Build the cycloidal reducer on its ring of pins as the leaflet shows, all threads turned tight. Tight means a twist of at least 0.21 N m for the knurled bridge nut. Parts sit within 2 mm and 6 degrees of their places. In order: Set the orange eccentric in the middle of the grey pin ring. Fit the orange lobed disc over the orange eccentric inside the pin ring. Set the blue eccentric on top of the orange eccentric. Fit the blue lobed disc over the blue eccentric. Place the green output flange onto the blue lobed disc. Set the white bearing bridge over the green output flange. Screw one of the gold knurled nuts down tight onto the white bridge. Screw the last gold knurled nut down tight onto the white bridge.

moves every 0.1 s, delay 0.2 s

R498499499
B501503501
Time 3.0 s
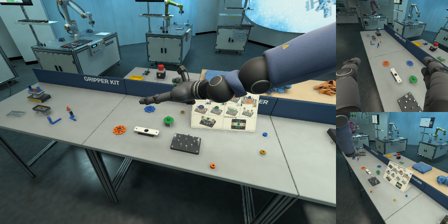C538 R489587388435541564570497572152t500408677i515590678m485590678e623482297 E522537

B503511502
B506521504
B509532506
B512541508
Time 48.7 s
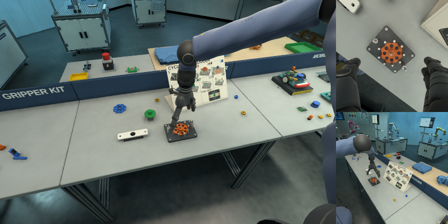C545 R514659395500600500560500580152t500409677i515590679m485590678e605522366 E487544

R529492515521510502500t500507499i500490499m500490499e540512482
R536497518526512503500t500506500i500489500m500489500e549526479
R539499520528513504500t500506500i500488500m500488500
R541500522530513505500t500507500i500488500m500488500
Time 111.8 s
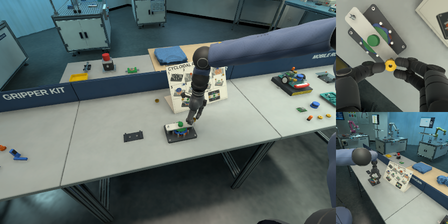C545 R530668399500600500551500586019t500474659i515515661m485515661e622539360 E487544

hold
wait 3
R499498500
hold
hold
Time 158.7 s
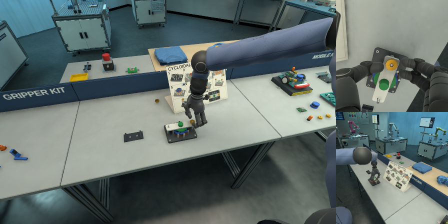C545 R530671399500600500547500412035t500470659i515529660m485528660e619539362 E487544

R459479513515479495500e467483515
R447490518519472493500e450488522
R441498523522469490500e439491525
R442503525523468487500
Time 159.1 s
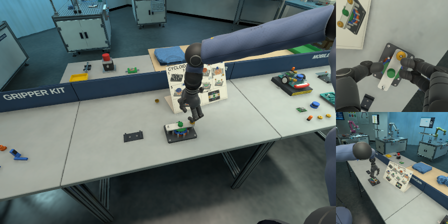C545 R520662403502599513562509422035t500470659i515528660m485528660e612531365 E487544

R447508529523469484500
R453513534522470482500
R458519540522472481500e429513516
R464524543521475480500e434521513
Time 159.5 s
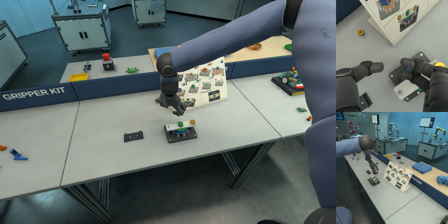C545 R497663416506589544592513462035t500470659i515528660m485528660e584528375 E487544

R470525543519478479500e451540511
R475522539517482480500e473557509
R481519533515486483500e486558506
R486515526512489486500e487542504
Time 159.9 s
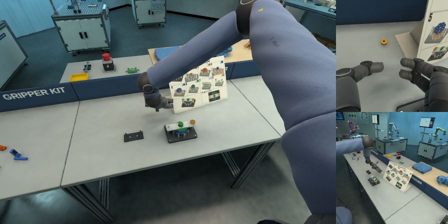C545 R482672434508571569599489500035t500470659i515528660m485528660e558537381 E487544

R489511517509492490500e488526501
R491506511507495493500e490519501
R496503505
hold
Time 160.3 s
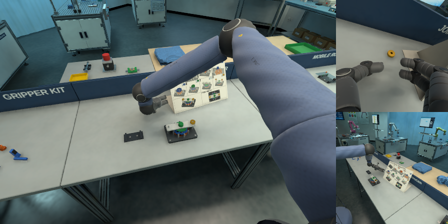C545 R475678446509557581594467513035t500470659i515528660m485528660e551554382 E487544

hold
hold
hold
hold
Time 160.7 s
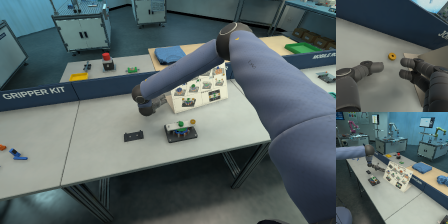C545 R474679448509555583592464513035t500470659i515528660m485528660e550556382 E487544

R499497503494502496500
R499494508486505492500
R498490513478507489500
R499489516472509487500
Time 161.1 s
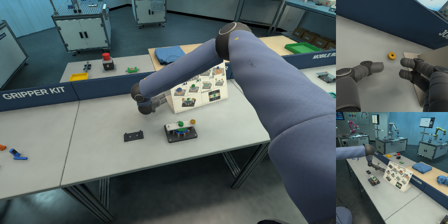C545 R474679449513559580591462514035t500470659i515528660m485528660e549556382 E487544

R501487518468508492500
R502487519466506500500
R504488521466502510500
R505491520467500520500
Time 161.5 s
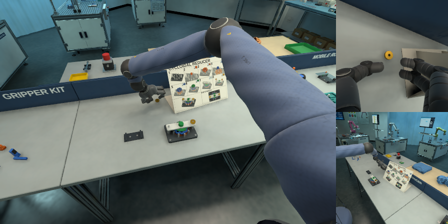C545 R475675456529583548588457521035t500470659i515528660m485528660e540552382 E487544

R506505517472500522500e507517501
R505523513480500518500e491523500
R499532506489500510500
R499529501496500504500
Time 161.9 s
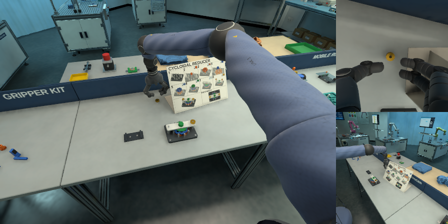C545 R476676463506600507594492532035t500470659i515527660m485528660e543556382 E487544

R499521498
R501511498
R501505498
hold
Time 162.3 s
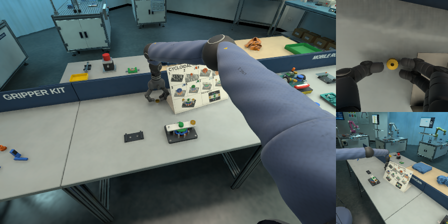C545 R476689464500600500594500533035t500470659i515527660m485528660e540565381 E487544

hold
hold
hold
R499499499t500502500i500498500m500498500
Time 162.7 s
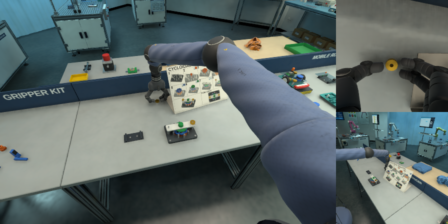C545 R476690464500600500594500533035t500470659i515527660m485528660e539566381 E487544

Rt500505500i500495500m500495500
Rm500495500
Rt500504500i500495500m500495500
Rt500503500i500495500m500495500
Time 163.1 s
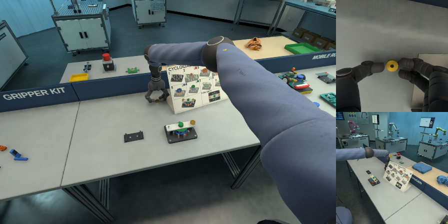C545 R476690464500600500594500533029t500473659i515525660m485525660e539566381 E487544

Rt500503500i500495500m500495500
Rt500503499i500495500m500495500
R500499499t500504499i500499500m500495500
Rt500500499m500499499
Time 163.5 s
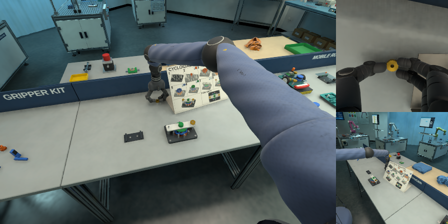C545 R476690464500600500594500533020t500477659i515520660m485519660e539566381 E487544

Rt500502498i500498498m500498498
Rt500504497i500496498m500496497
R499499498t500504498
hold
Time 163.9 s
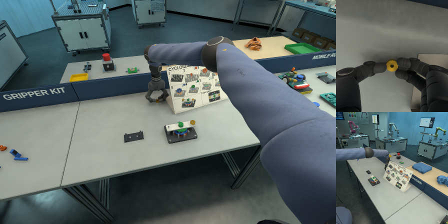C545 R476690464500600500594500533019t500477658i515519660m485518660e539567381 E487544

R499497498
R500489498
R500478498
R500465499
R497457497e497473501
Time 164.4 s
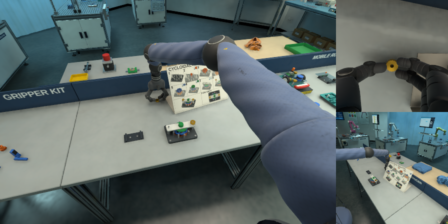C545 R476687464500600500594500533019t500477658i515519660m485518660e540566381 E487544

R491451492t500505498i500496498e496465500
R482450483i500495498m500495498
R473463470500498500500
R470480458500494500500e498477498
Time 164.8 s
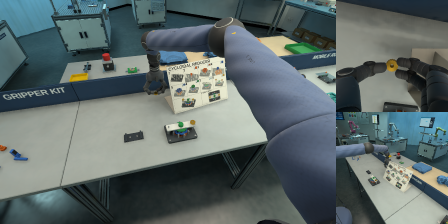C545 R474669462499600501594500533019t500477659i515519660m485518660e542553382 E487544

R486492449499486500500e513477498
R506494444499479500500e532480498
R524497444499475500500e546485497
R532499445499474500500e548486495
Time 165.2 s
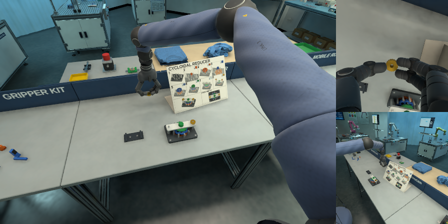C545 R466661444500600501589500546019t500477659i515519660m485518660e547540381 E487544

R534499447499474500500
R533499447499473500500
R532500447499473500500
R532501448499474499500
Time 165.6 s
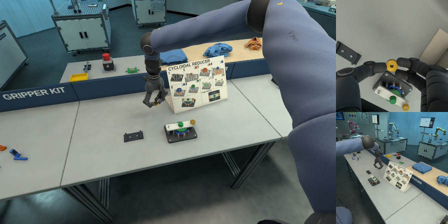C545 R479661422500600501566499575019t500477659i515519660m485518660e567532379 E487544

R530504451498477499500
R524507458498482500500e528507494
R516512468499489500500e521515497
R510515476e512515499
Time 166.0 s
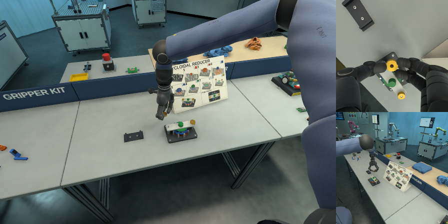C545 R492662401500600501535500594019t500477659i515519660m485518660e584528375 E487544

R504512484
R502507489
R500503494
hold
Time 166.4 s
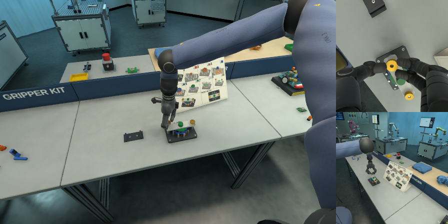C545 R495668392499600500529500596019t500477659i515519660m485518660e590532374 E487544

hold
hold
R500499500500499500500
R500500499
R499501499
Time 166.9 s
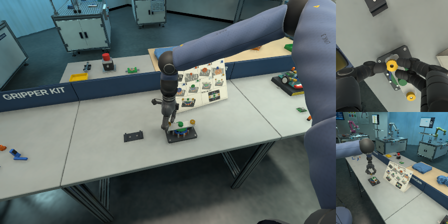C545 R496668391499600500529500596019t500477659i515519660m485518660e591533374 E487544

R499502499
R499503499
R499503498
R499503498
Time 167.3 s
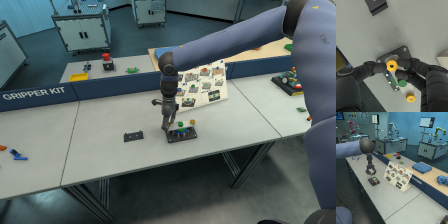C545 R496670391499600500528500596019t500477659i515519660m485518660e591533374 E487544

R500503499
R499504498
R499503498m500496498
R499502498
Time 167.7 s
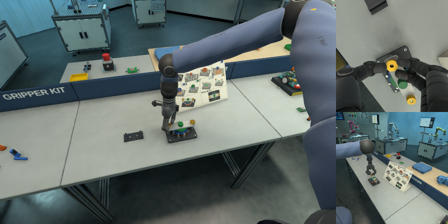C545 R496672392499600500528500596019t500477659i515519660m485518660e590534374 E487544

Ri500495497m500495497
hold
hold
R499500498500512500500t500506498i500494497m500494497
R499498498500525500500i500493497
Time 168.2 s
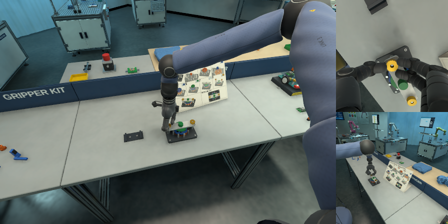C545 R496672392499600500528500596019t500477658i515519660m485518660e590535375 E487544

R499498498500537500500
R499498498500546500500e504511500
R499499498500550500500
R499499498500550500500
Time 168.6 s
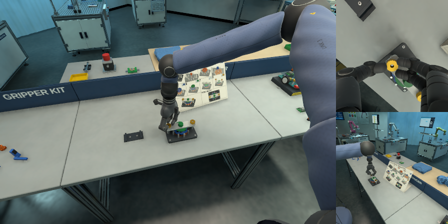C545 R496672391499600500557500582019t500477659i515519660m485518660e592538374 E487544

R499499499500551500500
R499499499500551500500e504512500
R499499499499551500500
R499499499499550500500
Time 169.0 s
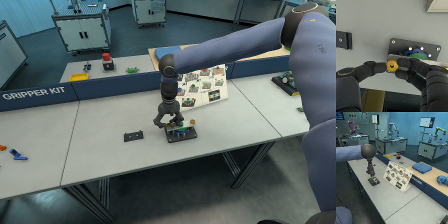C545 R496672391499600500597500523019t500477659i515519660m485518660e593543374 E487544

R499499498500550500500e504511500
R499499498500550500500
R499499498500549500500
R499499499499550500500e501510500
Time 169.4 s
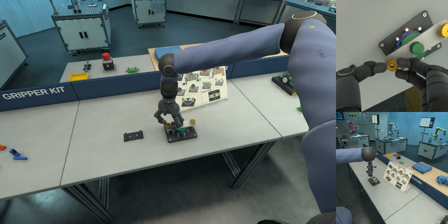C545 R496672391499600500587501450019t500477659i515519660m485518660e595547374 E487544

R499499499499550500500
R500499498500550500500
R500499498500549500500
R500499499499549500500
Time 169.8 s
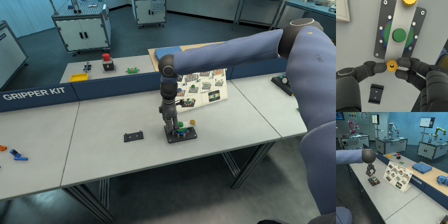C545 R495673391500600500530500405019t500477659i515519660m485518660e596552374 E487544

R500499499499548500500e502508500
R500499498499548500500
R500499498500548500500
R500499498500548500500
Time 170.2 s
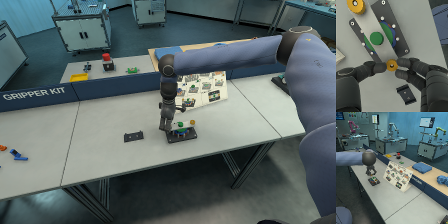C545 R495673391500600500460500408019t500477659i515519660m485518660e597556374 E487544

R500499498499549500500e502510499
R500499498499549500500
R500499498500547500500
R500499498500547501500e503508499
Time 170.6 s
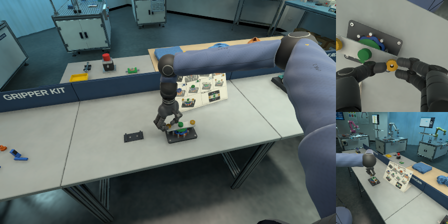C545 R495673391500600500410500457019t500477659i515519660m485518660e597561374 E487544

R500499498500547501500e502494500
R500499498500547500500
R499499498500547500500e500499500
R499499498500548501500
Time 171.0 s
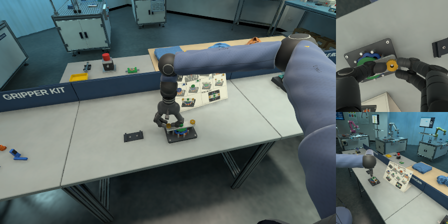C545 R496672391500600500403500525019t500477659i515519660m485518660e598560374 E487544

R499499498500549501500e505505498
R500499498500548500500
R499499498500540500500
R499499498500523500500
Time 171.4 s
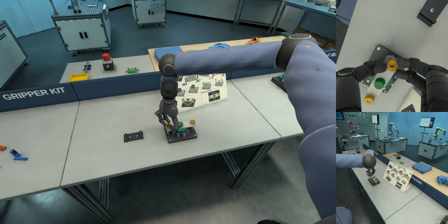C545 R496672391500600500443500582019t500477659i515519660m485518660e598561373 E487544

hold
hold
R499498498500496500500t500505498i500494496e500496500
R499498498500493500500t500502499i500497499m500498499e498491501
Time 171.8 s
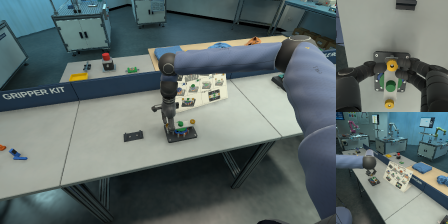C545 R496672391500600500477500597019t500477659i515519660m485518660e598563373 E487544

R498498498500490500500t500499500i500501500m500501500
R498498498501485500500t500498500i500502500m500502500
R498498498501471500500t500496500i500504500m500503500e500495500
R499498499500458500500i500504500m500504500
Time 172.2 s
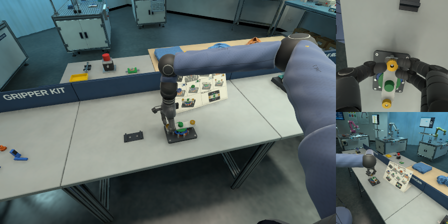C545 R496673391500600499469501595019t500477659i515519661m485519660e598561374 E487544

R499498499500452500500i500504500m500504500e499491501
R499498499500451500500i500502500
R499498499501451500500t500501500
R500499499501452500500e500492500
